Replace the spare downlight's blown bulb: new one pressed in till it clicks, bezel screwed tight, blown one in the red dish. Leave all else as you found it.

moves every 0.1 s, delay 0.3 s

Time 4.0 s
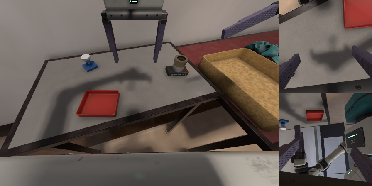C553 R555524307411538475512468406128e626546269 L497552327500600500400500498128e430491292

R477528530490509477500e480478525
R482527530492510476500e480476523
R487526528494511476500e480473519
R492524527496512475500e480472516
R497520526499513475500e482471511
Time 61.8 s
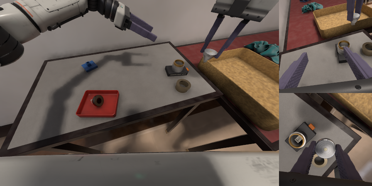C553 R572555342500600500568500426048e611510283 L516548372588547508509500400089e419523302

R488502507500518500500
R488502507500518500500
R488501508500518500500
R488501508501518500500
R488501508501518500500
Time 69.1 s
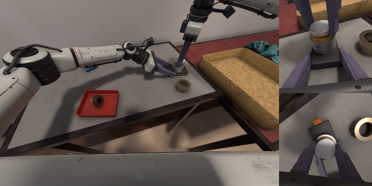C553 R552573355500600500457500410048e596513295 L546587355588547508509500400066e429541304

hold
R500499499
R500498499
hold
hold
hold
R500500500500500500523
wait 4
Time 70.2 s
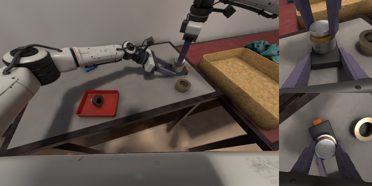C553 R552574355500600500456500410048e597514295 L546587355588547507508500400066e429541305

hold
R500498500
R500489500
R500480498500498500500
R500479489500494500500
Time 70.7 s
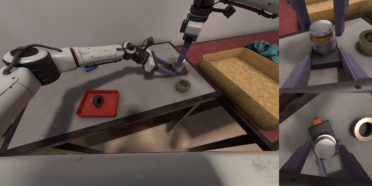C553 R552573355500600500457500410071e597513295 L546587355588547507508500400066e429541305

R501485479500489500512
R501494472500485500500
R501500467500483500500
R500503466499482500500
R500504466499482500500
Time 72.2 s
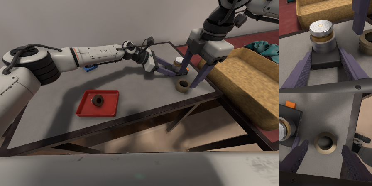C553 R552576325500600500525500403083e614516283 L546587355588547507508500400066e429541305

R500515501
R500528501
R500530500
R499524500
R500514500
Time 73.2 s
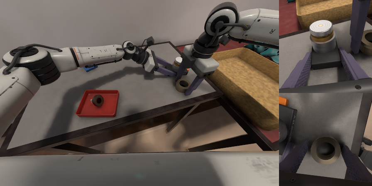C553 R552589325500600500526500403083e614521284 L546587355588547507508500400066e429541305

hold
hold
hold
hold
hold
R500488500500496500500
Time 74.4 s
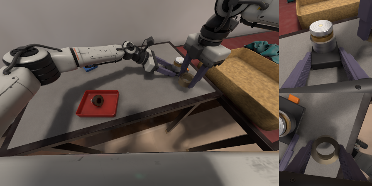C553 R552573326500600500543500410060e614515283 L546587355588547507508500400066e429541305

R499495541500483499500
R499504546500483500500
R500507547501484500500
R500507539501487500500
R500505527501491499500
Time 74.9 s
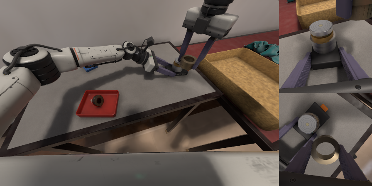C553 R552565343500600499570499429060e603513291 L546587355588547507509500400066e429541305

R500502514
R500501505501499500500
hold
hold
hold
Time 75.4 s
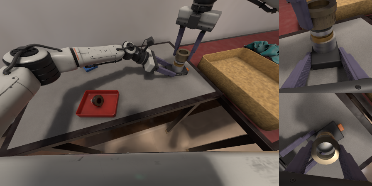C553 R552567355500600500580500439060e595514296 L546587355588547507508500400066e429541305

R500502500
R500504500
R500505501
R500505501
R499505500
R500505500
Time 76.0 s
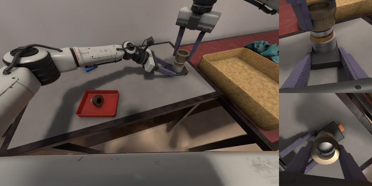C553 R552568355500600500580500439060e596515296 L546587355588547507508500400066e429541305

R500505500
R500505500
R500505500
R500505500
R500505500
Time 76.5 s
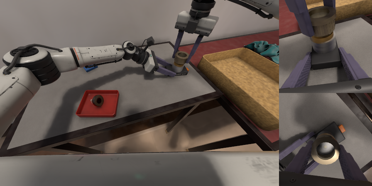C553 R551571355500600500580500439060e596516296 L546587355588547507508500400066e429541305

R500505500e501499499
R500505500
R500504500
R500500500500500500500 L500500500
hold
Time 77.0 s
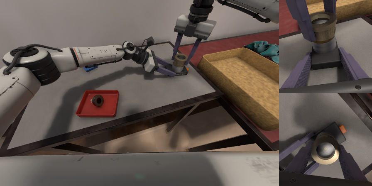C553 R552574355500600500580500439060e597517296 L546587355588547507508500400066e429541305

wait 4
R500500500500513500500
R500501500500527500500
R500501500500539500500
R500501500500546500500
R500502500500550500500
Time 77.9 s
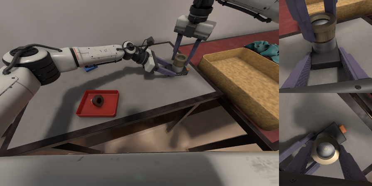C553 R552574355500600500571500429060e597517296 L546587355588547507508500400066e429541305

R500502500500551500500
R500502500500551500500
R500502500500550500500e500496499
R500502500500550500500
R500502500500551500500
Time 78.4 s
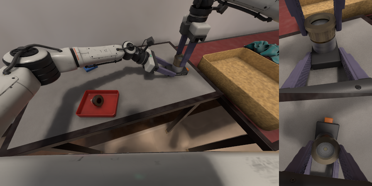C553 R552574355500600500489500401060e597516296 L546587355588547508509500400066e429541305

R500502500500551500500
R500502500500551500500e500495498
R500502500500551500500
R500502500500551500500
R500502500500550500500
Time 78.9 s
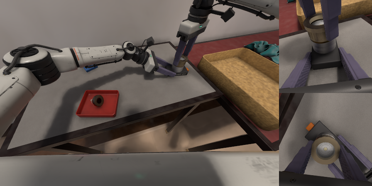C553 R552574355500600500412500452060e596513295 L546587355588547508509500400066e429542305

R500502500500550500500
R500502500500551500500
R500502500500551500500e499493498
R500502500500551500500
R500502500500551500500
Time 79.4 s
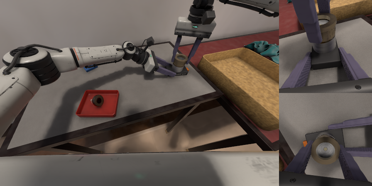C553 R552574355500600500411500545060e596512295 L546587355588547508509500400066e429541305

R500502500500550500500
R500502500500550500500
R500502500500551500500
R500502500500550500500
R500502500500542500500
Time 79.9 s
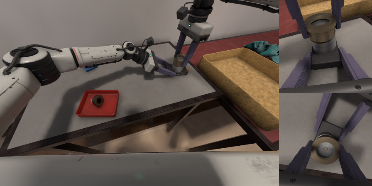C553 R552574355500600500485500599060e596509294 L546587355588546508509500400066e429542305

R500503500500532500514
R500503500500518500500
R500502500500506500500
hold
R500500500500498500500
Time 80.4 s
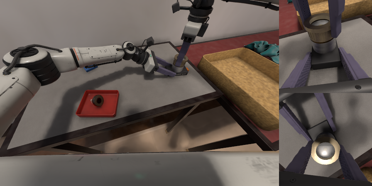C553 R552574355500600500558500581060e595507294 L546587355588547508509500400066e429542305

R500500500500487500500
R500500500500474500500e500499500
R500500500500462500500
R499499500500453500500
R500500500500449500500
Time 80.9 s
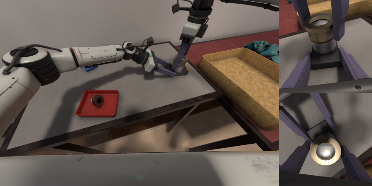C553 R552575355500600500548500588074e595507294 L546587355588547508509500400066e429541304

R501500500500449500500
R500500500500449500500
R500500500500449500500
R500500500500449500500
R500500500500449500500
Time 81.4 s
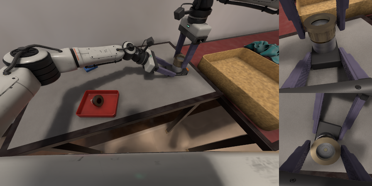C553 R551575355500600500462500592074e596510295 L546587355588547508509500400066e429542304

R500500500500449500500
R500500500500449500500e501501499
R500500500500449500500
R500499500500449500500
R500500500500449500500
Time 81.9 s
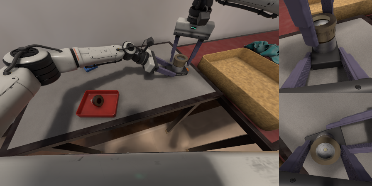C553 R552575355500600500402500521074e596513295 L546587355588547508509500400066e429542304

R500500500500449500500
R500500500500449500500
R500500500500450500500
R500500500499450500500
R500500500499449500500
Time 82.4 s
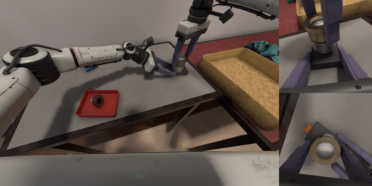C553 R551574355500600500428500431074e597515296 L546587355588547508509500400066e429541304

R500500500500449500500e500500500
R500500500500449500500
R500500500500449500500
R500500500500449500500
R500500500500449500500
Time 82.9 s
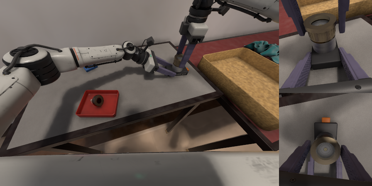C553 R552574355500600500515500401074e597516296 L546587355588547508509500400066e429541304

R500500500500449500500
R500500500500449500500
R500500500500451500500
R500500500500458500500e499499501
R500500500500467500500
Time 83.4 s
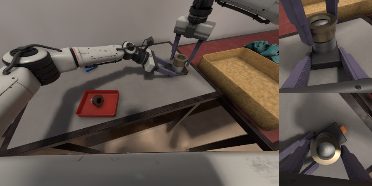C553 R551574355500600500590500457074e597518296 L546587355588547508509500400066e429541304

R500499500500481499500
hold
R500500500500500500500
R500500500500501500472
hold
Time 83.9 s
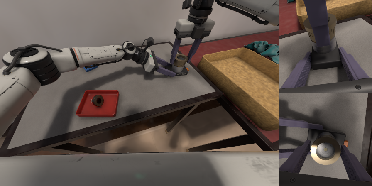C553 R551574355500600500599500515074e597518296 L546587355588547508509500400066e429541304

R500500500500500500500
hold
hold
hold
hold
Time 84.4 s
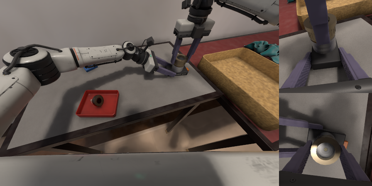C553 R552574355500600500599500514060e597518296 L546587355588547508509500400066e429541304

hold
R500500500500513500500
R500500500500527500500
R500500500500539501500
R500500500500547501500
R500500500500550500500
R500500500500551500500
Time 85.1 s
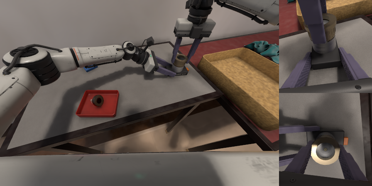C553 R552574355500600500598500478060e597518296 L546587355588547508509500400066e429541304

R500500500501551500500e501495498
R500500500501551500500
R500500500501551500500
R500500500500551500500
R500500500500551500500
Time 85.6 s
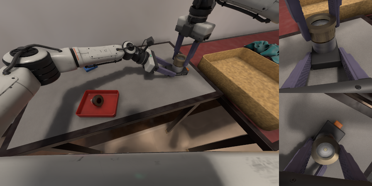C553 R552574355500600500538500408060e597516296 L546587355588547508509500400066e429541304

R500500500501551500500e501494498
R500500500501551500500
R500500500501551500500
R500500500500551500500
R500500500500551499500
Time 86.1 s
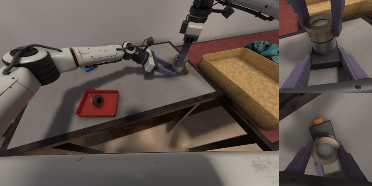C553 R552574355500600500445500416060e597515296 L546587355588547508508500400066e429541304

R500500500500551499500
R500500500500551499500
R500500500500551499500e498493499
R500500500500551499500
R500500500500551499500
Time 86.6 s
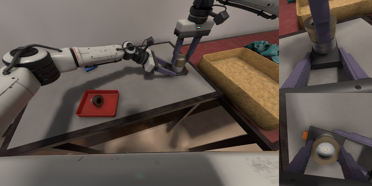C553 R551574355499600500400499497060e597513295 L546587355588547507509500400066e429541304

R500500500500551499500
R500500500500551499500
R500500500500551500500
R500500500500551500500e497493499
R500500500499551500500
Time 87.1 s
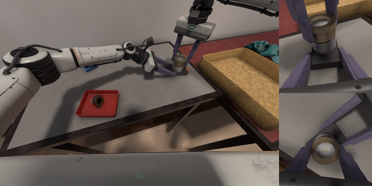C553 R551574355500600500441499581060e596511295 L546587355588547507509500400066e429542304

R500500500499551500500
R500500500500549500500
R500500500500542500500
R500500500500533500514
R500500500500519500500
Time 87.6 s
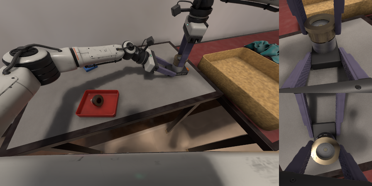C553 R552574355500600500532500595060e595508294 L546587355588547507509500400066e429541304

hold
hold
hold
hold
hold
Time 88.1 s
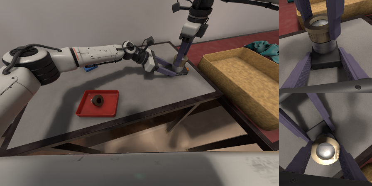C553 R552574355500600500560500580060e595507294 L546587355588547507509500400066e429541304

hold
R500500500500498500500
R500500500500487500500
R500500500500474500500
R500500500500462500500
R500501499499454500500e501502500
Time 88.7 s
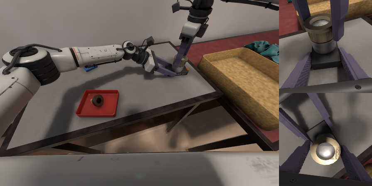C553 R551574355500600500557500582074e595507294 L546587355588547507509500400066e429541304

R500501499499450500500
R500500500500449500500
R501500501501449500500
R500500500500449500500
R500500500500449500500
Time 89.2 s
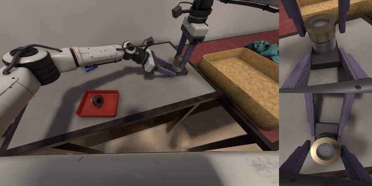C553 R551575355500600500481500598074e596509294 L546587355588547508509500400066e429541304

R500500500500449500500
R500500500500449500500
R500500500500449500500
R500500500500449500500e500500500
R500500500500449500500
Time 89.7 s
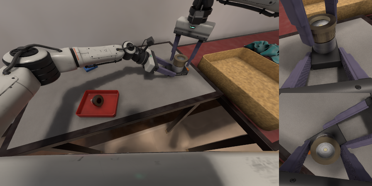C553 R552575355500600500408500540074e596513295 L546587355588547508509500400066e429541304

R499500500500449500500
R500500500500450500500
R500500500500450500500
R500500500500449500500
R500500500500449500500
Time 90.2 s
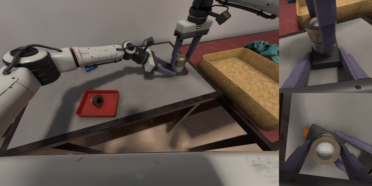C553 R551575355500600500415500447074e596514296 L546587355588547507509500400066e429541304

R500500500500449500500
R500500500500449500500
R501500500500449500500
R500500500500449500500e500500500
R500500500500451500500
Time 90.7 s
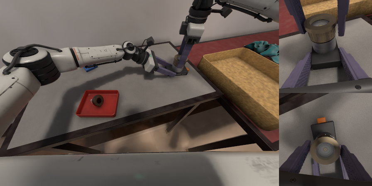C553 R551574355500600500495500400074e597517296 L546587355588547508509500400066e429541304

R500500500500458500500
R500500500500468500500
R500500500500482499500
hold
R500500500
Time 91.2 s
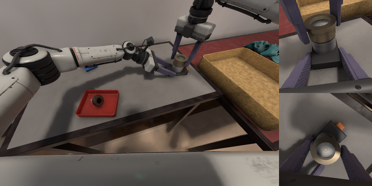C553 R551574355500600500574501432074e597517296 L546587355588547508509500400066e429541304

R500500500500500500472
hold
hold
hold
R500500500
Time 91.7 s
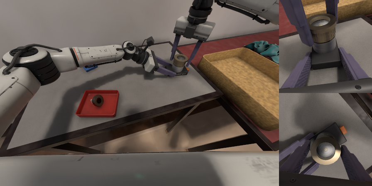C553 R551574355500600500580500441074e597517296 L546587355588547508509500400066e429541304

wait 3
R500500500500513500500
R500500500500527500500
R500500500500539500500
R500500500500547500500
R500500500500550500500e500494498
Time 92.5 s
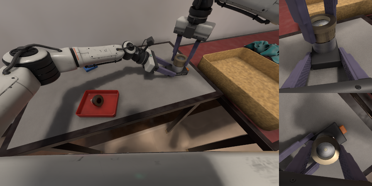C553 R551574355500600500571500430060e597517296 L546587355588547508509500400066e429541304

R500500500500551501500
R500500500500551500500
R500500500500551500500
R500500500500551500500
R500500500501551500500
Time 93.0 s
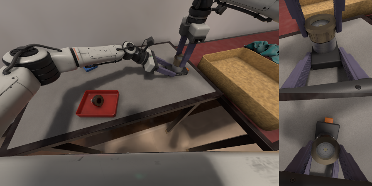C553 R552575355500600500490500401060e596515296 L546587355588547508509500400066e429541304

R500500500501551500500
R500500500500550500500
R500500500500550500500e500494498
R500500500501551500500
R500500500501551500500
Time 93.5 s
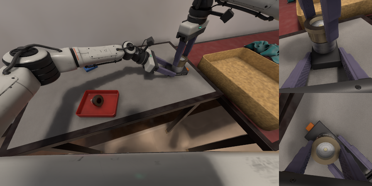C553 R552575355500600500412500452060e596514296 L546587355588547508509500400066e429541304

R500500500500551500500
R500500500500551500500
R500500500500551499500
R500500500500551499500e498493498
R500500500500551499500
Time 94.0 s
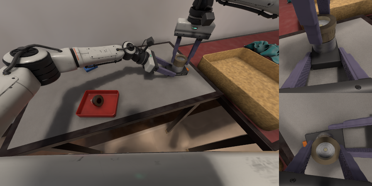C553 R552575355500600499410500545060e596512295 L546587355588547507508500400066e429542304

R500500500500551499500
R500500500500551499500
R500500500500551500500
R499500500500549499500
R499500500500542499500
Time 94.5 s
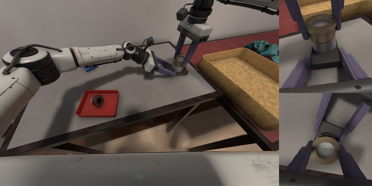C553 R552575355499600500486500599060e596509294 L546587355588547507509500400066e429541304

R500500500500532500514e497494500
R500500500500518500500
hold
hold
hold
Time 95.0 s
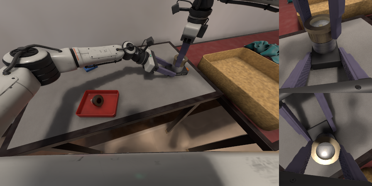C553 R552575355499600500558500582060e595507294 L546587355588547508509500400066e429541304

hold
R500501500500498500500
R500501500500488500500
R500500500500475500500
R500499500500462500500
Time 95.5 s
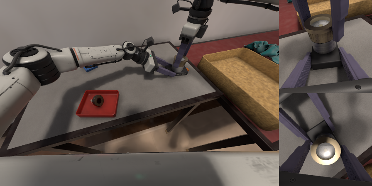C553 R551575355500600500559500581074e595507294 L546587355588547508509500400066e429541304

R500500500500453500500
R501501500500450500500
R501500500500449500500
R500500500500449500500
R500500500500449500500
